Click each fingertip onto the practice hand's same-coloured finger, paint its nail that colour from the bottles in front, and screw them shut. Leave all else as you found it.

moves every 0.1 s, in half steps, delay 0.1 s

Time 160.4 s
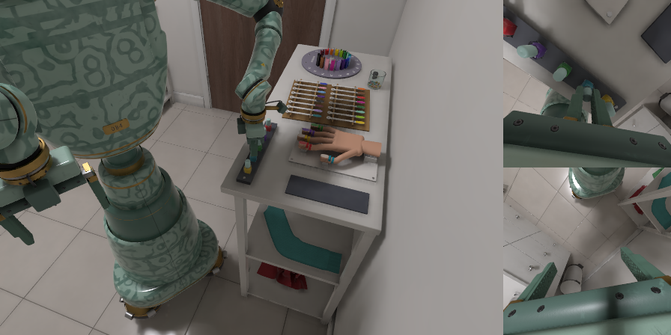C547 R418616321499600501581500559110e352543298 L496666417500600500534500406015e506588485

L500498500500380500500
L500498500500380500500e484514508
L500498500500380500500
L500500500499380498500
L500500500499380498500
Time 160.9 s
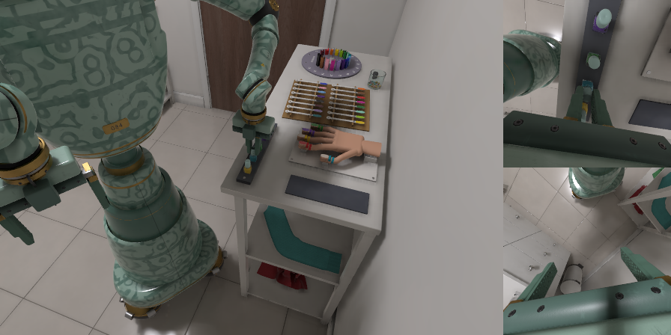C547 R418616321499600501581500559110e352543298 L496666417500600500599500485015e503591486

L500500500500378500500
L500498500500378500500e479520508
L500498500499380498500
L500498500499380498500
L500498500499380498500
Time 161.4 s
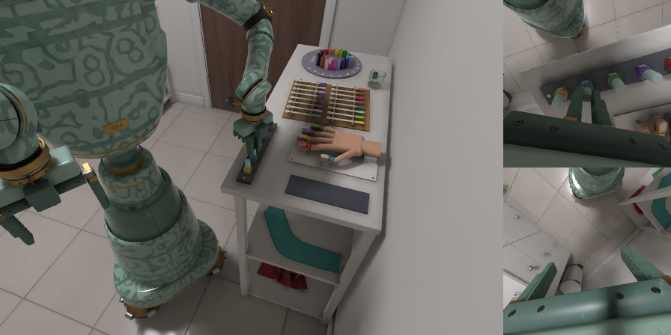C547 R418616321499600501581500559110e352543298 L496666417500600500559500581015e498596488

L501498502499380498500e476520505
L501498502499380498500
L501496502500388500500
L498490501500428500500
L499482498500472500500
